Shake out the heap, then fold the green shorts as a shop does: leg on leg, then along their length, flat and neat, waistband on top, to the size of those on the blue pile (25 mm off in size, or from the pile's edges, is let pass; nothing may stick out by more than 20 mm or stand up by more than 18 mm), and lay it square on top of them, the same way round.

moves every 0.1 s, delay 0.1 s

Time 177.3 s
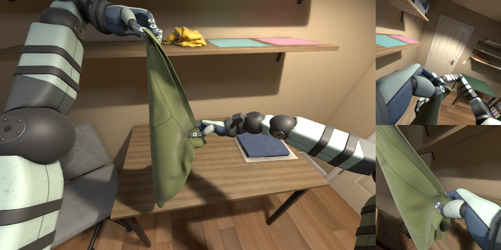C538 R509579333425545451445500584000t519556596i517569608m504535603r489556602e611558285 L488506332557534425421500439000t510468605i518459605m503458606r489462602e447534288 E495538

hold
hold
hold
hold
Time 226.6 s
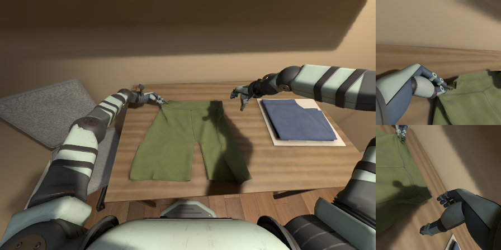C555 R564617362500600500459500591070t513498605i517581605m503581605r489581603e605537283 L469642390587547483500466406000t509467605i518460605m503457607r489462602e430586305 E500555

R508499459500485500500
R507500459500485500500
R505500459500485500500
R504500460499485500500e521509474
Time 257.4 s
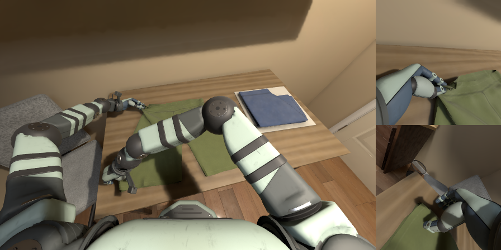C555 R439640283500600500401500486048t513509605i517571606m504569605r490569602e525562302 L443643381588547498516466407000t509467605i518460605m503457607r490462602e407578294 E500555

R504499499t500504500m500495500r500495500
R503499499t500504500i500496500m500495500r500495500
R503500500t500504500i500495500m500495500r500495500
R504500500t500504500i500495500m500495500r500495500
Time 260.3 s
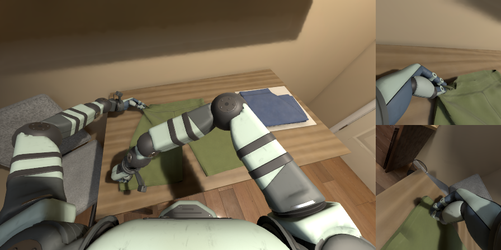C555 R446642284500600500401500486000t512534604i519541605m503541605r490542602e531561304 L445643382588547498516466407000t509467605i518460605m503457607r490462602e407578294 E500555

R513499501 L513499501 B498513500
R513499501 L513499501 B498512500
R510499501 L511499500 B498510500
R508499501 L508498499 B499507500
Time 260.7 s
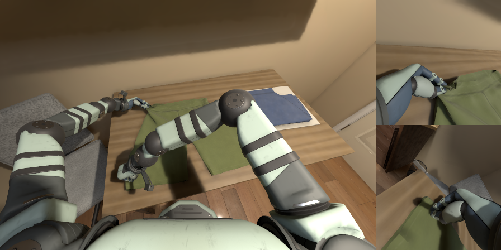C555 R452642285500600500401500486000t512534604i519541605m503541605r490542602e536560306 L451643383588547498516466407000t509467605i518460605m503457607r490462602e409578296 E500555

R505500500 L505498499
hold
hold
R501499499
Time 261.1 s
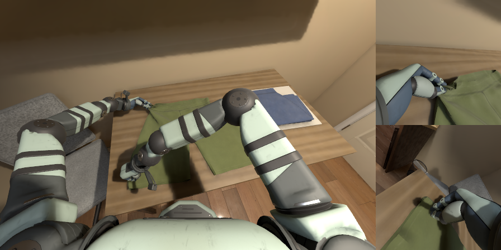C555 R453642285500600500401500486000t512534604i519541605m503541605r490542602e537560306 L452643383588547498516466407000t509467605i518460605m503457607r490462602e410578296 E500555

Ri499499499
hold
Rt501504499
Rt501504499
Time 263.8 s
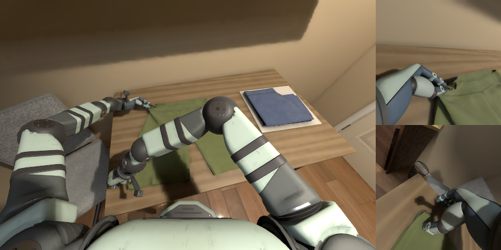C555 R442645280502600500402502482057t513505604i518575606m504574605r489575602e525564302 L452643383588547498516466407000t509467605i518460605m503457607r490462602e410578296 E500555

R501503499e501507501
R501501499e500502500
Re500500500
hold
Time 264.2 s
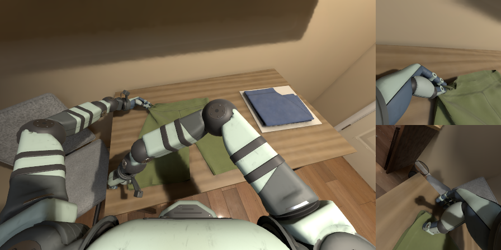C555 R442646280501600500402501482057t513505604i518575606m504574605r489575602e525565302 L452643383588547498516466407000t509467605i518460605m503457607r490462602e410578296 E500555

hold
hold
R501500499
R501502499
R501504499
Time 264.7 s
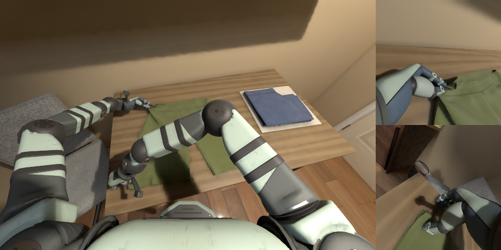C555 R442647280501600500402501482057t513505604i518575606m504574605r489575602e525566302 L452643383588547498516466407000t509467605i518460605m503457607r490462602e410578296 E500555

R501504499e501510501
R501504499e503512502
R501504500e501511501
R501504500e499508501
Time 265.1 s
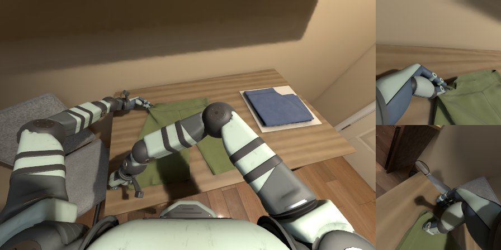C555 R442648280501600500402501482057t513505604i518575606m504574605r489575602e526569302 L452642383588547498516466407000t509467605i518460605m503457607r490462602e410577296 E500555

R501504499e500507500
R501504498
R501499499
Ri500500499
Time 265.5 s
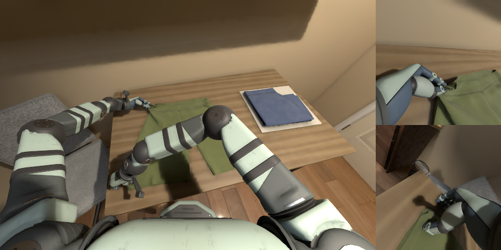C555 R442650280501600500402501483057t512504604i518574606m504574605r489575602e526571303 L452642383588547498516466407000t509467605i518460605m503457607r490462602e410578296 E500555

hold
hold
hold
hold
Rt500503500i500497500m500498500r500498500
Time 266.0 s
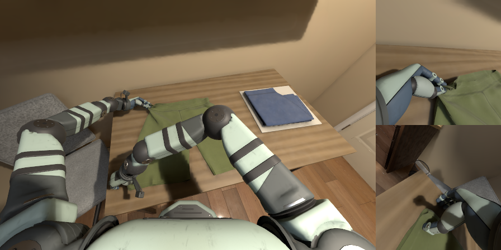C555 R442649280501600500402501482057t512505604i518574605m504574605r489575602e526571303 L452643383588547498516466407000t509467605i518460605m503457607r490462602e410578296 E500555

R502500499t500506500i500493500m500495500r500495500
R503500499t500506500
R504499499t500506500i500494500m500495500r500495500
R504499500t500506500i500495500m500495500r500495500
R504500500i500496500m500495500r500495500
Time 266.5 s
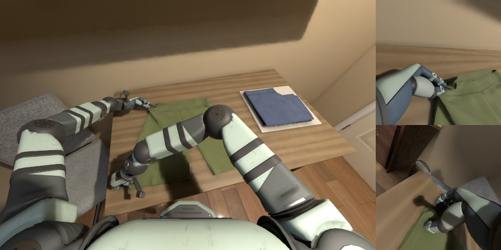C555 R443649280501600500402501482044t512510604i518566605m504568605r490569602e527570303 L452643383588547498516466407000t509467605i518460605m503457607r490462602e410578296 E500555

R504500500t500504500i500496500m500495500r500495500
Rt500504500i500496500m500495500r500495500
R503500499t500504500i500496500m500495500r500495500
R504500499i500497500m500495500r500495500
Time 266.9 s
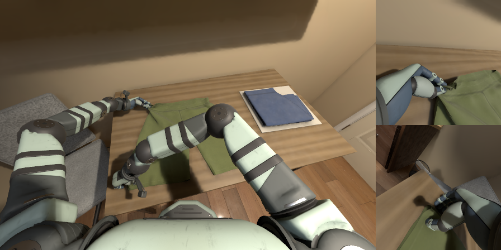C555 R444649281501600500402501482034t512515604i518561605m504562605r490563602e528570303 L452643383588547498516466407000t509467605i518460605m503457607r490462602e410578296 E500555

R504500500t500504500i500496500m500495500r500495500
R504500500t501503500m500495500r500495500
R504500500t501503500i500497500m500495500r500495500
R504501500t500503500i500497500m500495500r500495500
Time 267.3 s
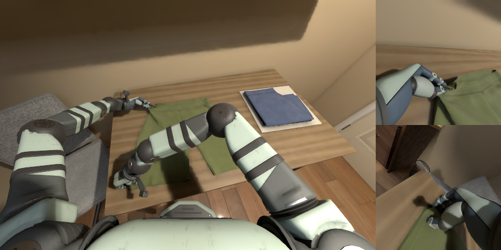C555 R445649281501600500402501482024t512519604i518557605m504556605r490556602e529570304 L452643383588547498516466407000t509467605i518460605m503457607r490462602e410578296 E500555

R504501500t500503500i500497500m500495500r500495500
R504501499t500503500i500497500m500495500r500495500
R504501499t500503501i500497501m500495500r500495500
R504501500t500503501i500497501m500495500r500494500
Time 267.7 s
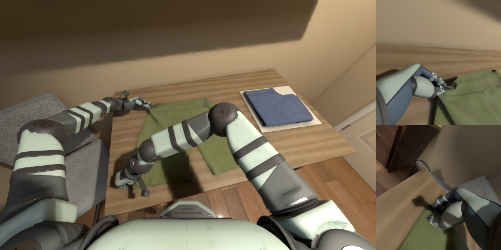C555 R447650281501600500402501482016t512523604i518553605m504550605r490550602e530570305 L452643383588547498516466407000t509467605i518460605m503457607r490462602e410578296 E500555

R504502500t500504501i500495500m500494500r500494500
R504502500t500505500i500493500m500494500r500494500
R504502500t500505500i500493500m500494500r500494500
Rt500506500i500493500m500493499r500494499
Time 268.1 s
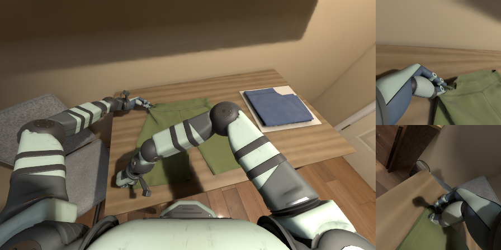C555 R447649281501600500402501482006t512527605i518548606m504545606r489543603e531570305 L452643383588547498516466407000t509467605i518460605m503457607r490462602e410578296 E500555

Rt500506500i500492499m500493499
R502501499t501504499i500496499m500497498
Rt502517494i499490496m500493496
R502502500t504528488i498484493m501490494r500499500
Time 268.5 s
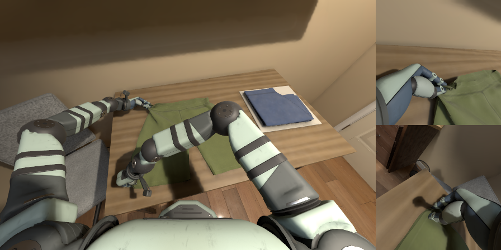C555 R448649281501600500402501482001t512528605i518543606m503542607r489539602e531569305 L452643383588547498516466407000t509467605i518460605m503457607r490462602e410578296 E500555

Rt505535482i497480490m501487494
Rm501488493
Ri497481490
Rm501487493
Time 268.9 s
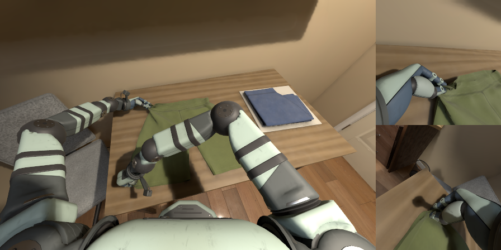C555 R448649281501600500402501482000t511531605i518541605m504541606r489538602e531569305 L452643383588547498516466407000t509467605i518460605m503457607r490462602e410578296 E500555

R502499499t506533482i497481490 L501498499
R503493500 L501496500
R504485501 L501493500
R506477501 L503489501500500501500
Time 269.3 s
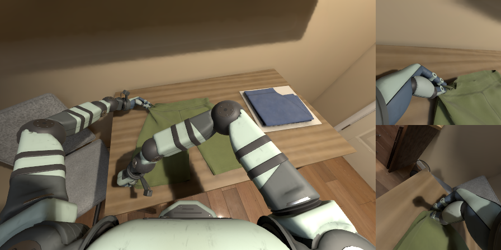C555 R449647282501600500402501482000t510532604i518541605m502541606r489538602e533567305 L452642383588547498516466407000t509467605i518460605m503457607r490462602e410577296 E500555

R509472501500501502500 L504487502501499503500
R512471503500503505500 L505487502503497508500
R515472504499504508500e531493508 L505486502504495512500
R516472504499504510500e536497508 L506486501504495513500
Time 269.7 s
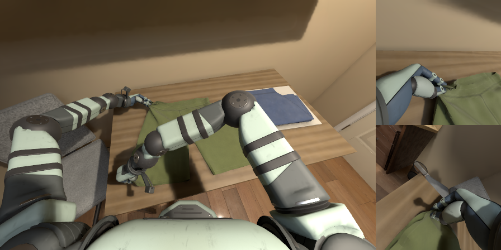C555 R453636283496600500401496485000t510532604i518541605m502541606r489538602e542561308 L454637384584554502522470407000t509467605i518460605m503457607r490462602e409569296 E500555

R517474504499503510500e536498506 L507487501504495513500
R518475504499504509500 L508487501504495513500
R518475504499504509500 L508487501504495513500
R519476504499504509500 L508489501504495513500
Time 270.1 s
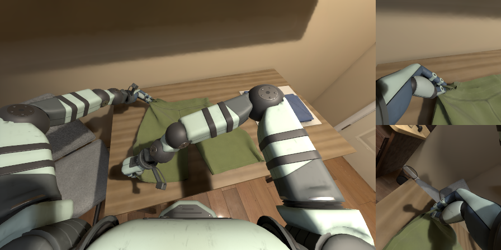C555 R459624285482598499402482491000t510532604i518541605m502541606r489538602e558559309 L456632386571569512534481408000t509467605i518460605m503456607r490463602e411560296 E500555

R519477505499504509500 L509489501503494513500
R520478505499503509500 L509489501503492512500t508467482
R520479505500503508500 L508490501502490510500
R520479504500503508500e534504493 L508491501501489508500
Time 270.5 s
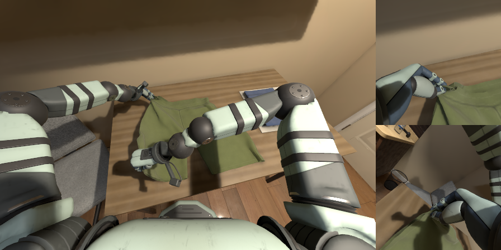C555 R467614288468595499405468497000t510532604i518541605m502541606r489538602e573558308 L458628387555580523546493412000t509467605i518460605m503456607r490463602e416553298 E500555

R520479504500503508500e534504491 L509491501502488507500
R521480504500503508500e534503489 L509492501502487507500
R522480505500503508500e536505487 L510491501501487507500
R522481504500503507500e534507486 L510491501501487507500
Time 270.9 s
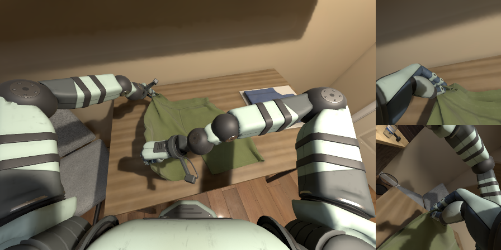C555 R475605290457590501410457501000t510532604i518541605m502541606r489538602e589560303 L461625388541585533562501422000t509467605i518460605m503456607r490463602e426549302 E500555

R522482504500503507500e533506484 L510493501501487507500
R522483505500503508500e532506481 L510494501501487507500
R522485505500503507500 L509494501501488506500
R518488503501503505500 L508495500501490505500
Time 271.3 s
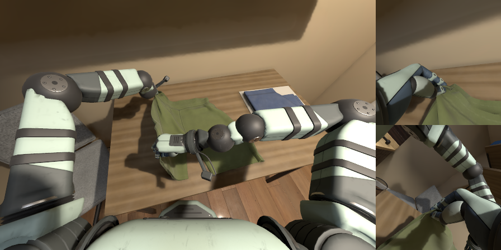C555 R485598293447585503415447506000t510532604i518541605m502541606r489538602e603562295 L464622390525588541575509435000t509467604i518460605m503456607r490462602e440549306 E500555

R511491501501502504500 L505496500501493504500
R504496500
hold
hold
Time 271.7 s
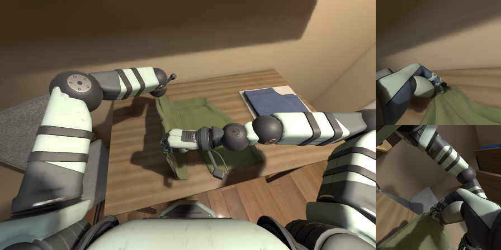C555 R489595294443582505418443507000t510532604i518541605m502541606r489538602e606563292 L466621390517588544580513442000t509467604i518460605m503456607r490462602e445550307 E500555

hold
L500499498
hold
R499499498
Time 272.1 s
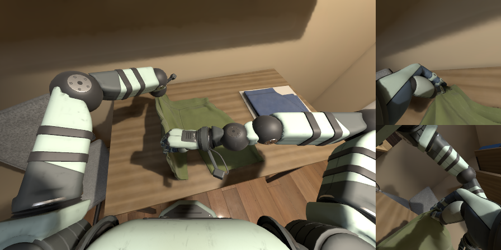C555 R489595294443582505418443507000t510532604i518541605m502541606r489538602e607563292 L466621390517588544580513441000t509467604i518460605m503456607r490462602e445550307 E500555

hold
hold
hold
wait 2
B500498500
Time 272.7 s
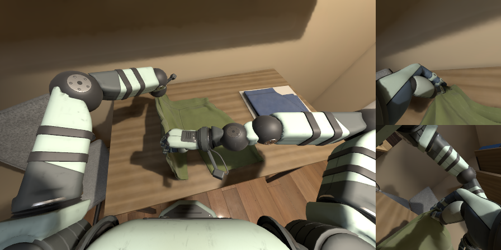C555 R489594294443582505418443507000t510532604i518541605m502541606r489538602e606562292 L466621390517588544580513441000t509467604i518460605m503456607r490462602e445550307 E500555

B502490500
B504478500
B506465500
B508455499
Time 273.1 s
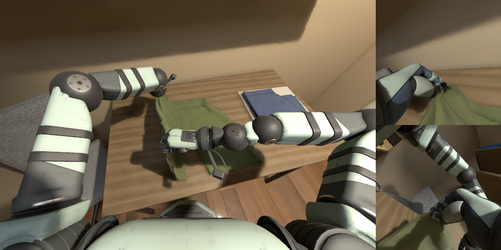C555 R489595294444583505418444507000t510532604i518541605m502541606r489538602e611563293 L467621390518588544580513441000t509467604i518460605m503456607r490462602e450550308 E500555

B509448499
B510444500
B510443500
R497499498500500500500 B510444499
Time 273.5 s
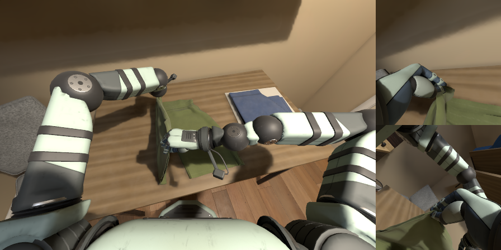C555 R489595294443582505418443507000t510532604i518541605m502541606r489538602e609563293 L466621390517588544580513441000t509467604i518460605m503456607r490462602e448550308 E500555

B509450499
B507457500
B505468500
B503480500
